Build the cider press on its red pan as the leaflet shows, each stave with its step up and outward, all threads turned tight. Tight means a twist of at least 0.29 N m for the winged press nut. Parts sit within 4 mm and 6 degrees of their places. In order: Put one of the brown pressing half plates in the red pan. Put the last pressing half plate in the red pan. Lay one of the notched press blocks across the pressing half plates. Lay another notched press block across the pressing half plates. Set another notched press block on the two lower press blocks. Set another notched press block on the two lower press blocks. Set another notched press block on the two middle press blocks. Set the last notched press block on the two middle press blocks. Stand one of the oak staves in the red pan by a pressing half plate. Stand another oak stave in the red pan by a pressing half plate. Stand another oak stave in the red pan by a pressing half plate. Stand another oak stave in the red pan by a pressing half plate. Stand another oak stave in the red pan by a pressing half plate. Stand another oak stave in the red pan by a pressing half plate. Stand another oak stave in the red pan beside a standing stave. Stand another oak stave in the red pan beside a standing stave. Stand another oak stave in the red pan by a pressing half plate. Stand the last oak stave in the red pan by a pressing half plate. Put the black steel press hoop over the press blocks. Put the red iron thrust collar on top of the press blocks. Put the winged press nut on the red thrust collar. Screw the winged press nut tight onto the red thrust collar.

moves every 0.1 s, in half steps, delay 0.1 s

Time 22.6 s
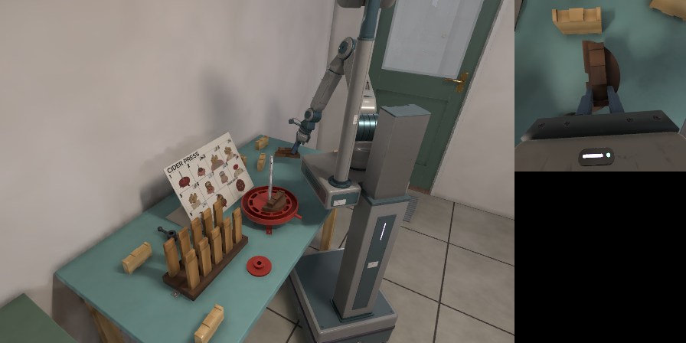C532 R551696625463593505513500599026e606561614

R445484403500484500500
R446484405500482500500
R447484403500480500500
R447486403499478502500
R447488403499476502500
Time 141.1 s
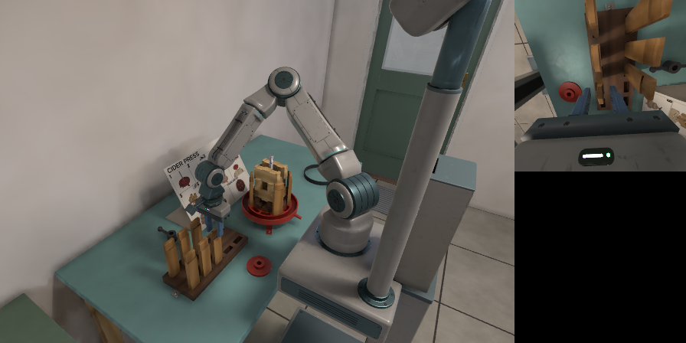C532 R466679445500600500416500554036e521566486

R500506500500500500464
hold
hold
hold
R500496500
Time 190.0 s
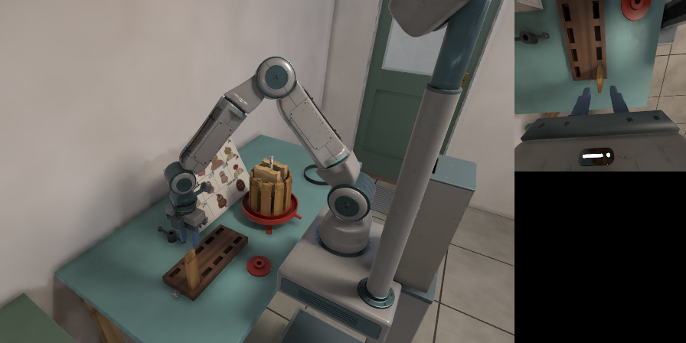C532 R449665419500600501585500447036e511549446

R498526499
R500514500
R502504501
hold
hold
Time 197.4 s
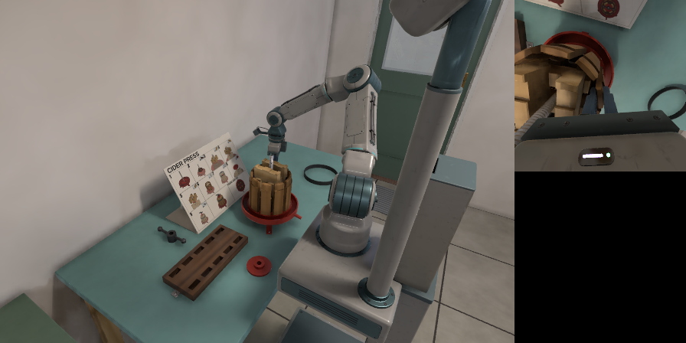C532 R521670539499600500526500597011e585566499

R500504500
R500502500
hold
R500502500500500500510
R500502500500500500509
hold
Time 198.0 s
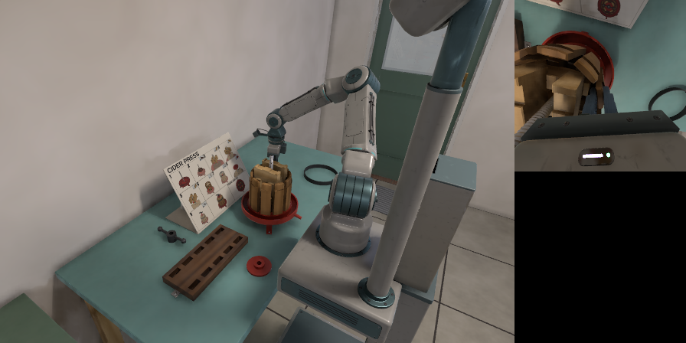C532 R521671539499600500526500597011e585567499

hold
R501498498
R501482498
R500464500
R500454500
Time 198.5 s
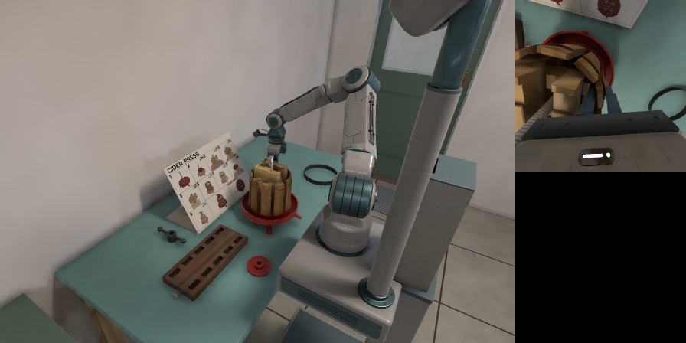C532 R521670539499600500526500597020e585566499

R503454503
R520468517500504500500
R540484532498508499500e525504495
R562502549498514499500e535518503
R575516560500518500510e536524507
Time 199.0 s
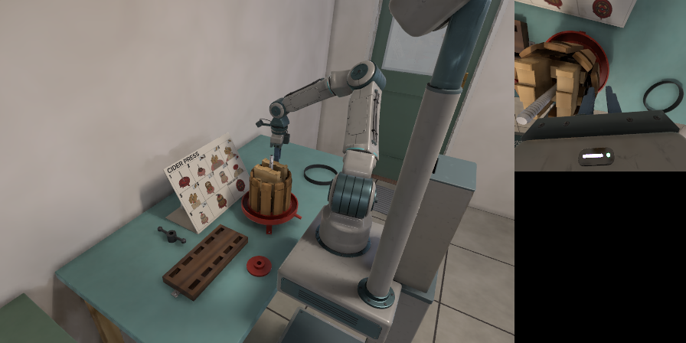C532 R525661542499600500528500596020e588563495

R579538561501520498500e533532515
R575558555501520498500
R570570552500516500500
R570570552502512501500
R572568552502510501500
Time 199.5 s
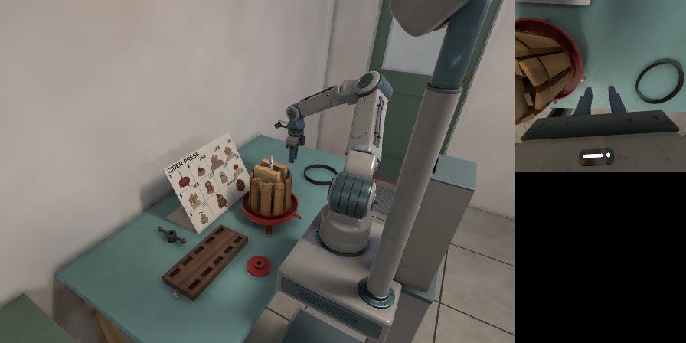C532 R545672558500600499544501590030e596572500

R572566552500508500500e526562523
R573564553501506498500e527564521
R573564553501506498500
R572560552502506501500
R568556551502504501500
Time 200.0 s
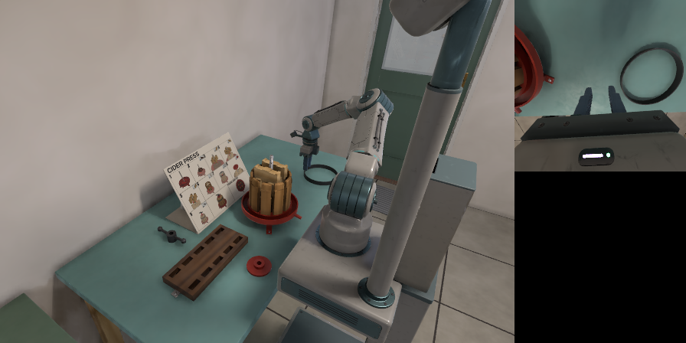C532 R563688571500600499550501587030e603589506

R552546540
R532538525501502498500
R515532511
R505530504
R500520500e506518500
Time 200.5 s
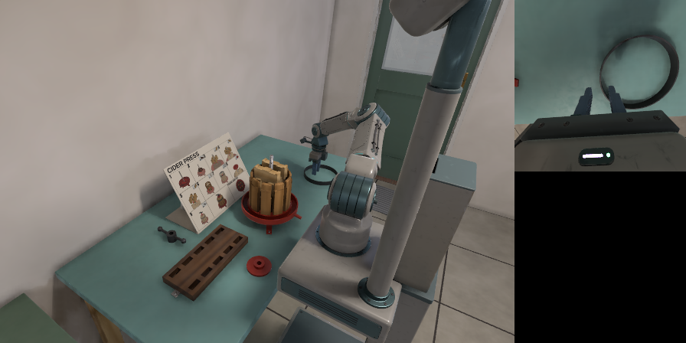C532 R577702581500600500553500585030e604601509

R498508499e506512500
Re503502499
hold
hold
R500510500
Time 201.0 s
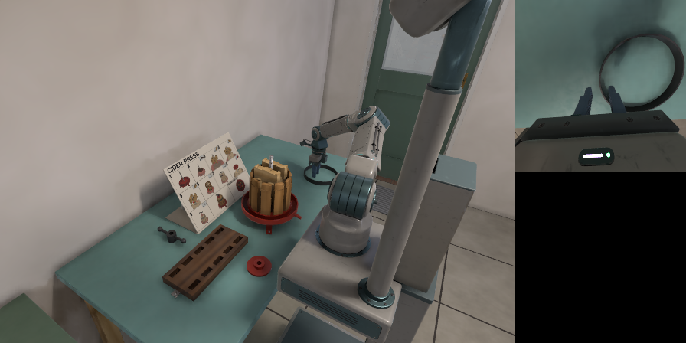C532 R577705581500600500553500585030e605604509

R498522499
R498536499
R500542500
R498538499
R498526499
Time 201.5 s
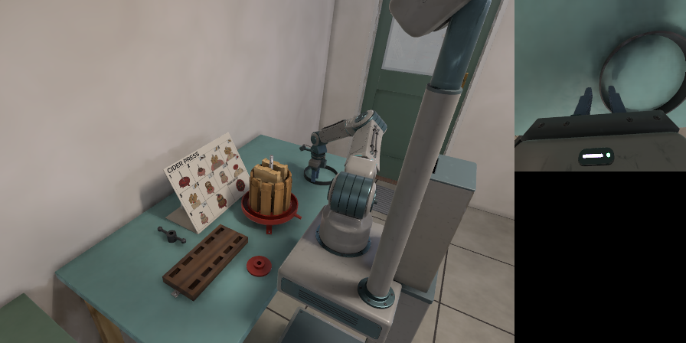C532 R577713581500600500553500585030e604608511

R500514500
R500506500500500500470
hold
hold
hold
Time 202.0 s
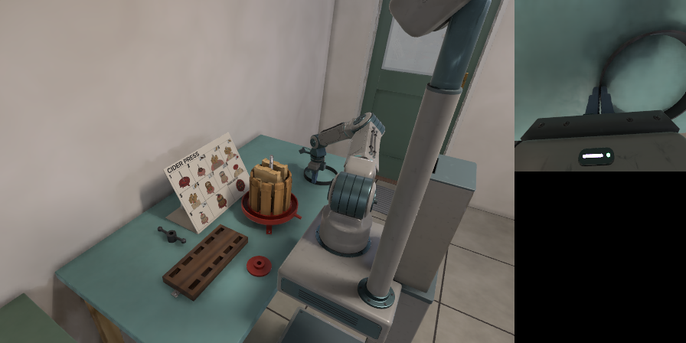C532 R577716581500600500553500585003e603611511

R500496500
R500482500
R501462498
R495442490502492501500
R490426480503482499500
R481412469503472499500e519430474
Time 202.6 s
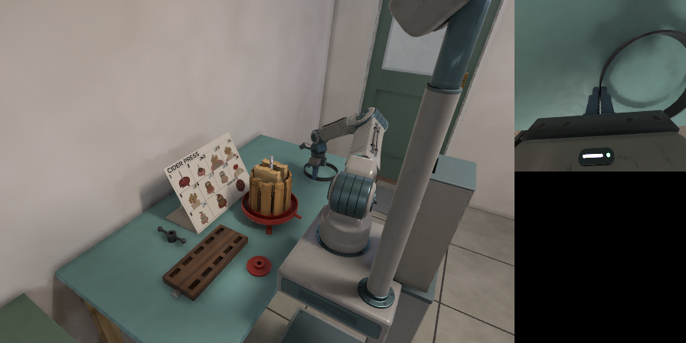C532 R576707579499600500549501587003e604605510

R475406459500464500500
R473404454500458500500
R471404451500456500500
R470406450502456501500e515432461
R470406450502454501500e513438460
